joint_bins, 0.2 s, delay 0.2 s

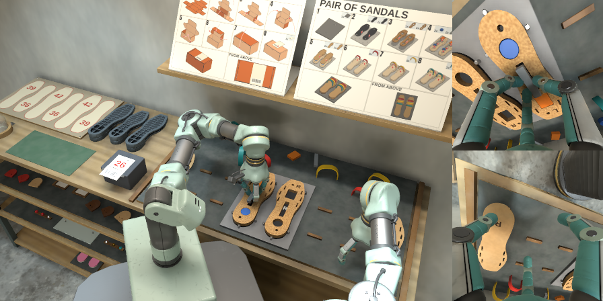R joints 99 9 -83 70 -127 123 72, 560 -11 85, 1 2 -100, -60 80 1, 110, tips 0 -63 147, 55 31 147, -55 32 146. L joints 93 68 -72 130 -125 132 152, 353 317 65, 0 0 -100, -73 68 0, 17, tips 0 18 146, 13 -9 145, -13 -9 145. Torso joints 182. Base. Camera 12 -572 1076, 20 73 -65, 96 -29 -2

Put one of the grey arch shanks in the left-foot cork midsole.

128 128 128 128 128 128 128 198 128 128 128 128 128 128 128 128 128 123 130 130 129 129 122 130 4 128 128 128 128 128 128 128 128 128 128 128 128 128
